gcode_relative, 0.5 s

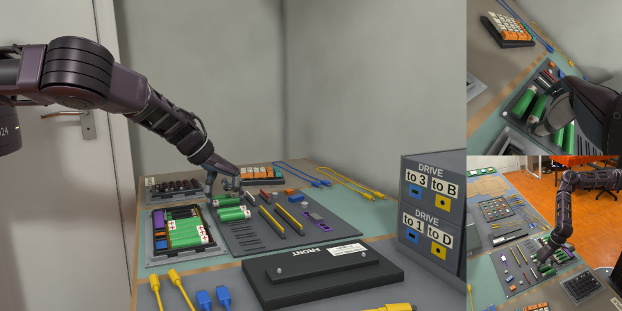R 586 -46 21, 0 0 -100, 99 11 0, 41, tips 13 3 105, 13 75 105, 5 37 59, -8 34 53, -18 33 48. Base. Camera 512 -794 290, 12 97 -22, 99 -14 -5

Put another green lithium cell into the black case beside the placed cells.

G91 G1 X-36.4 Y-29.9 Z27.5 A0.0 B0.0 C0.0 S25.9
M100 (thumb) -0.8 -1.2 0.3
M100 (index) -0.1 -0.9 0.2
M100 (middle) 0.0 0.1 -3.7
M100 (ring) 0.1 -0.1 -2.6
M100 (little) 0.4 0.7 -3.4
